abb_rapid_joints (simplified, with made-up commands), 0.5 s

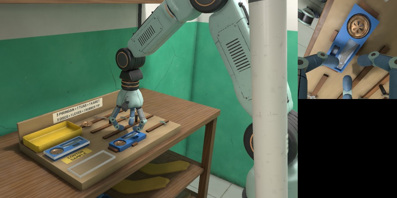R joints 1 15 107 1 47 -4, 438 -8 68, 0 1 -100, 100 3 0, 38, tips 0 -25 132, 24 14 134, -24 14 133. Torso joints 164. Base. Camera -170 662 515, 58 -74 -35, -78 -63 3
MoveAbsJ [1.4,15.1,107.2,1.1,46.8,-4.0], v10, fine, tool0;
g_MoveTo 37.8;
Set_thumb [0.0,-25.0,132.4];
Set_index [24.2,13.6,134.0];
Set_middle [-24.1,14.0,133.3];
Set_torso [164.1];
Set_base [0.0,0.0,0.0];

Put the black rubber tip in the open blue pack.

g_MoveTo 32.0;
Set_thumb [0.0,-20.1,130.6];
Set_index [22.5,12.7,135.9];
Set_middle [-22.4,12.4,135.2];
Set_base [-0.2,0.0,0.0];
